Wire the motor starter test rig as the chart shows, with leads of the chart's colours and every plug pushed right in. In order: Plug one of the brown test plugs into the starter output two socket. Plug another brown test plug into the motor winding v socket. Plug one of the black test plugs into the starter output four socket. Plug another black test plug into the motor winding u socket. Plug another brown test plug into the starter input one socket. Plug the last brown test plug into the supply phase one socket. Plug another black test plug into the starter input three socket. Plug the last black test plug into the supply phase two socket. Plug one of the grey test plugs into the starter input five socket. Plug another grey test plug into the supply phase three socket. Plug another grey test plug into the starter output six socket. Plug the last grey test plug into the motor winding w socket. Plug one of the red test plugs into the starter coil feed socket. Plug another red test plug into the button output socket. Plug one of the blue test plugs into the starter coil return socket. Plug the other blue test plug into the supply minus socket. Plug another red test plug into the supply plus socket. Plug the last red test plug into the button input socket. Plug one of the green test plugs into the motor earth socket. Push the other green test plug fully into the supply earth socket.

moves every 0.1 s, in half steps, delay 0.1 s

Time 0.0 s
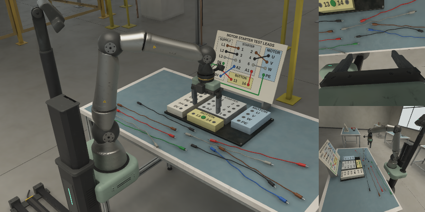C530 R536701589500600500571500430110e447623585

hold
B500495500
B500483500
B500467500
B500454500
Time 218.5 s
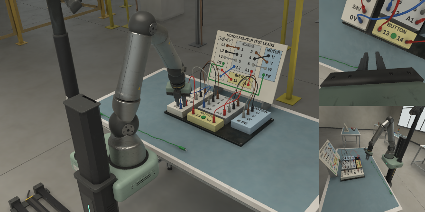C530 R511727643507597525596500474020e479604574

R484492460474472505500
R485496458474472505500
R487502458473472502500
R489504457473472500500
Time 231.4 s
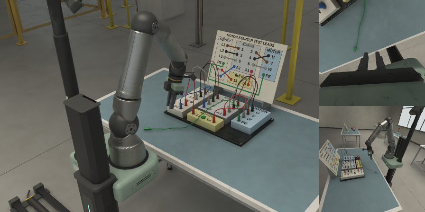C530 R496724635474596490536500407020e481606582

R437548546495532523500
R444552541497532524500e553538540
R458552532499530522500
R475548521500528520500
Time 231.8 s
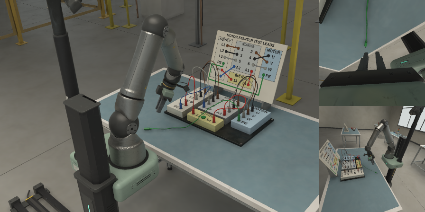C530 R482735645455589494513500401020e491614592

R487536512501522515500
R497522505502514509500
R500510500501506504500
hold
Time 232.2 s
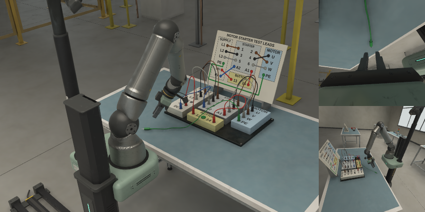C530 R478743648445583502496500400020e499620596

R500500500
hold
R498502500500500500506
R489508502501502504500
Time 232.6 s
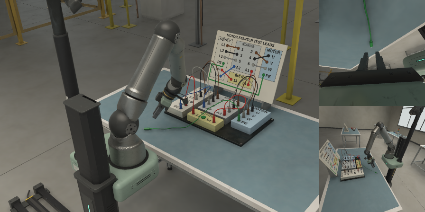C530 R478743648444583502496500400020e500620596

R477518503500502510500
R467532503501504516500
R462544504502506521500
R467548503502506519500
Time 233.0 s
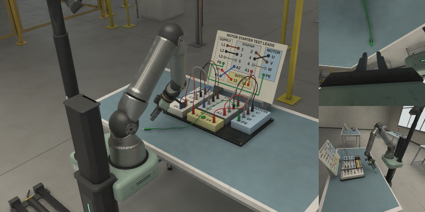C530 R473747649439579504494500400026e504625598

R475548503501504515500
R484542501500502510500
R492534500
R498524502
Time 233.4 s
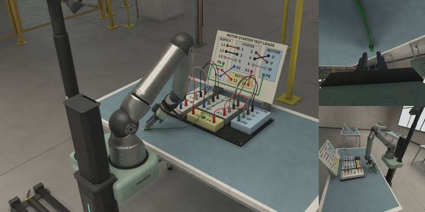C530 R467757649430571506491499400026e514636603

R498514502
R500506500
hold
hold
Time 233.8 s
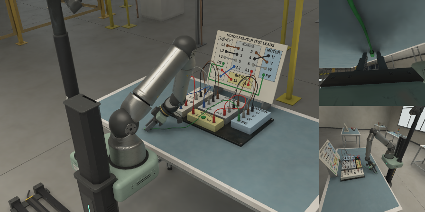C530 R467761650430571506491499400026e516639604

R500500500502500500500
hold
hold
R500500500500500500474
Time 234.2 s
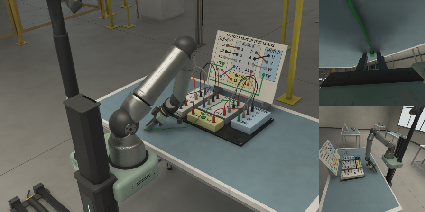C530 R467761650429571507491500400026e516640604

hold
hold
hold
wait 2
R502486502
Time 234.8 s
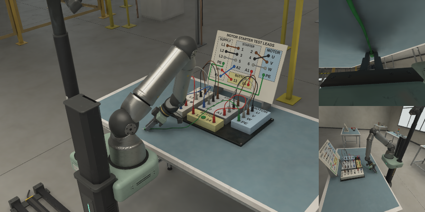C530 R467761650429571507491500400012e516640604

R505468505498502498500
R510442510498504489500
R513420517498508479500
R515406524496510472500
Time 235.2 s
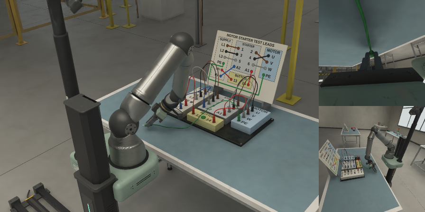C530 R468754651432573507489500401012e511632602

R518404530494510470500
R523406536494512470500
R526408540494512470500
R527414547494510470500
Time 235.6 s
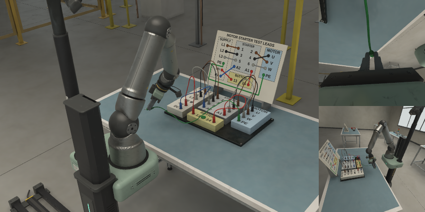C530 R472733657451586510481500402012e489614594

R530418551492510470500
R533424556492512470500
R535430563492512470500
R539438568490512469500
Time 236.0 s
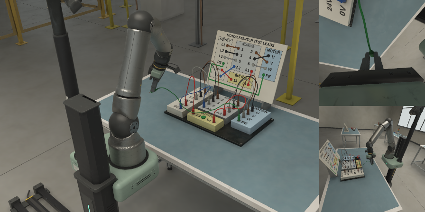C530 R479715668472596508473500404012e475608591

R540446570490512469500
R546454573490512469500
R549466576488510471500e504536564
R553482577488510471500e508546575
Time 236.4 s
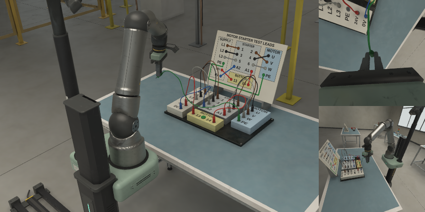C530 R488702683495600502464500407012e472611600

R557496576488512471500
R557516570488510471500
R559536560488510471500
R557556539486510470500
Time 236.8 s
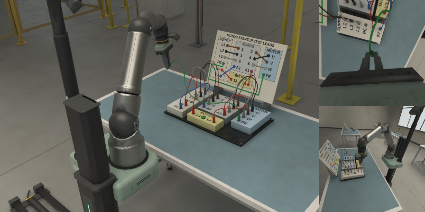C530 R500701700516598491456500410012e473623618

R552572517486510470500
R544580493486510472500
R542582476483510474500
R545576465483510474500
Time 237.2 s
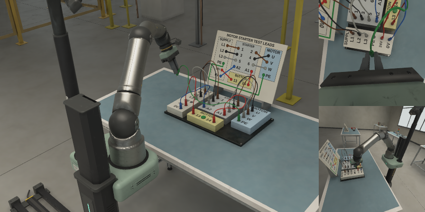C530 R512715704536591479449500414012e472637632

R546570459483510474500
R546562459483510474500
R543556464483508476500
R530550476487506483500
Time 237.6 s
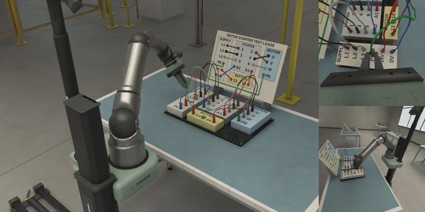C530 R522730696551579464442500418012e469645638

R517544485492504490500
R510532492495502495500
R505520497
R500510498
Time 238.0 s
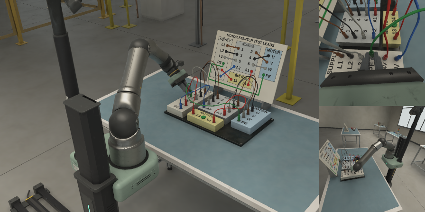C530 R527740692556571457439500420012e469653643

hold
hold
hold
hold
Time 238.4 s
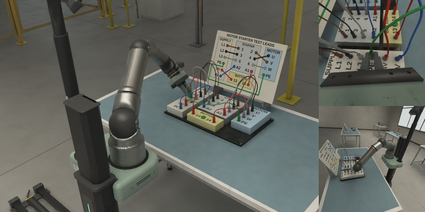C530 R527741692556570457439500420012e469654643

hold
hold
R500502502497500495500
R497506503494500489500
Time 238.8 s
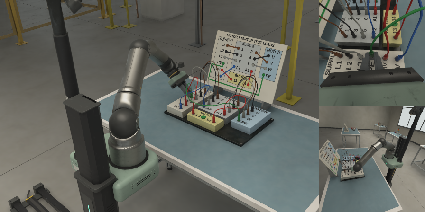C530 R527741692557570457439500420012e469654643

R495508505491500486500e491528512
R497508503490500488500e494528511
R502508502
R500512500
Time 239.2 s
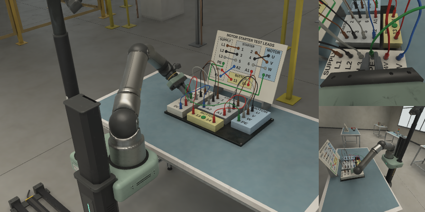C530 R526743693562562453439500420012e467659646

R500512500
R500512500
R500514500
R500518500
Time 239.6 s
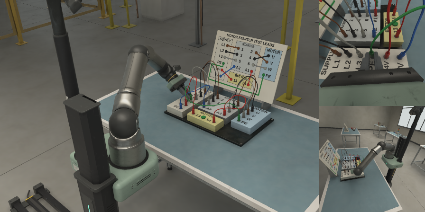C530 R526745693563562453439501421012e467661647

R500522502500498500500
R500522502
R500526502
R500528502
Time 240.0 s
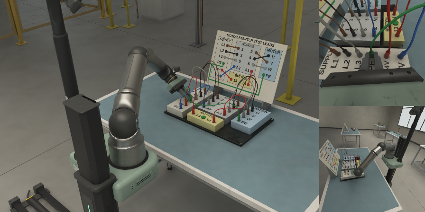C530 R526747693564560452440501420012e466663647

hold
hold
R500504502
R500496502
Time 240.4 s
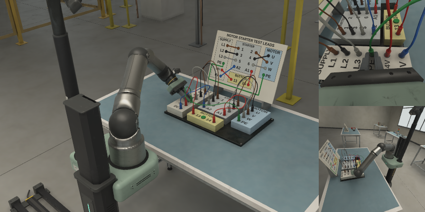C530 R526749693564561452440501420012e467665648

hold
R500494502
hold
hold
R500494502500500498514
